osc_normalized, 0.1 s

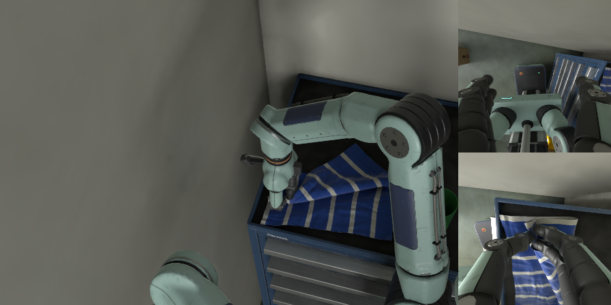R 345 -523 992, 0 2 -100, -19 -98 -2, 0, tips 0 -10 177, 15 7 179, -15 7 179. L 442 -83 1239, 0 0 -100, 0 -100 0, 152, tips 0 92 177, 15 -91 178, -15 -91 178. Camera 221 338 2569, 14 -52 -84, -99 -8 -11

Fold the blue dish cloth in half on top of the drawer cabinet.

[0.007, 0.047, 0.007, 0.032, -0.001, -0.001, 0.58, 0.000, -0.085, 0.005, 0.000, 0.094, 0.005, 0.000, 0.082, 0.005, 0.000, 0.000, 0.000, 0.000, 0.000, 0.000, -1.00, 0.000, 0.000, 0.000, 0.000, 0.000, 0.000, 0.000, 0.000, 0.000]
